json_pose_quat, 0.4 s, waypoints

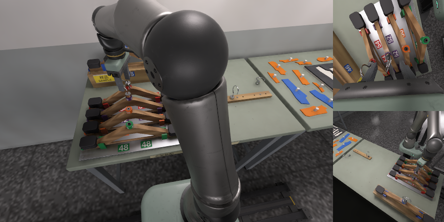R 488 231 227, 0 0 -100, -95 31 0, 62. Base. Camera 7 138 627, 61 -10 -79, -16 -99 0
{"arm": {"position": [0.488, 0.231, 0.227], "rotation": [0.002, 0.586, -0.810, -0.001], "gripper": 0.062}, "base": [0.000, 0.000, 0.000]}

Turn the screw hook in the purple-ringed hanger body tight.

{"arm": {"rotation": [-0.002, 0.894, -0.447, -0.002]}}
